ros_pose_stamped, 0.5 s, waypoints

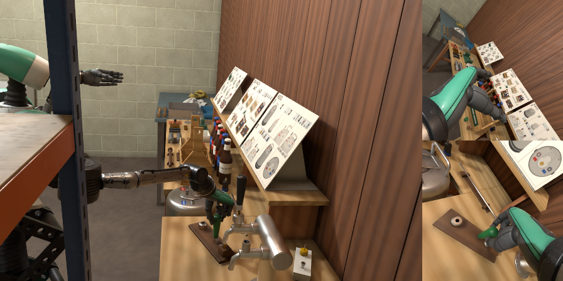R 509 -535 896, 0 -1 -100, 99 -11 0, 11, tips 15 29 124, 15 66 125, 6 44 68, -9 40 60, -21 40 54. L 475 147 1277, 72 -69 -8, -69 -72 2, 96, tips 15 12 123, 21 -106 124, 4 -106 125, -13 -107 122, -28 -104 102. Base. Camera -160 -1253 1494, 62 72 -31, 77 -64 6
right_pose: {position: {x: 0.5089, y: -0.5345, z: 0.8964}, orientation: {x: 0.744, y: 0.668, z: -0.005, w: 0.003}}
right_gripper: {position: 0.0107}
right_thumb: {thumb_x: 0.0152, thumb_y: 0.0290, thumb_z: 0.1242}
right_index: {index_x: 0.0153, index_y: 0.0656, index_z: 0.1251}
right_middle: {middle_x: 0.0064, middle_y: 0.0439, middle_z: 0.0679}
right_ring: {ring_x: -0.0094, ring_y: 0.0399, ring_z: 0.0601}
right_little: {little_x: -0.0206, little_y: 0.0397, little_z: 0.0545}
left_pose: {position: {x: 0.4745, y: 0.1466, z: 1.2772}, orientation: {x: 0.684, y: -0.268, z: 0.627, w: 0.262}}
left_gripper: {position: 0.0960}
left_thumb: {thumb_x: 0.0150, thumb_y: 0.0120, thumb_z: 0.1231}
left_index: {index_x: 0.0211, index_y: -0.1057, index_z: 0.1242}
left_middle: {middle_x: 0.0040, middle_y: -0.1062, middle_z: 0.1253}
left_ring: {ring_x: -0.0126, ring_y: -0.1069, ring_z: 0.1215}
left_little: {little_x: -0.0281, little_y: -0.1044, little_z: 0.1022}
base: {forward: 0.0000, left: 0.0000, turn_left: 0.000}

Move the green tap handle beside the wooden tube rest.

right_pose: {position: {x: 0.5364, y: -0.5366, z: 0.9109}, orientation: {x: 0.731, y: 0.682, z: -0.004, w: 0.002}}
right_gripper: {position: 0.0000}
right_thumb: {thumb_x: 0.0162, thumb_y: 0.0429, thumb_z: 0.1202}
right_index: {index_x: 0.0172, index_y: 0.0518, index_z: 0.1212}
right_middle: {middle_x: 0.0064, middle_y: 0.0439, middle_z: 0.0635}
right_ring: {ring_x: -0.0104, ring_y: 0.0411, ring_z: 0.0567}
right_little: {little_x: -0.0210, little_y: 0.0404, little_z: 0.0514}
left_pose: {position: {x: 0.4744, y: 0.1466, z: 1.2773}, orientation: {x: 0.684, y: -0.268, z: 0.627, w: 0.262}}
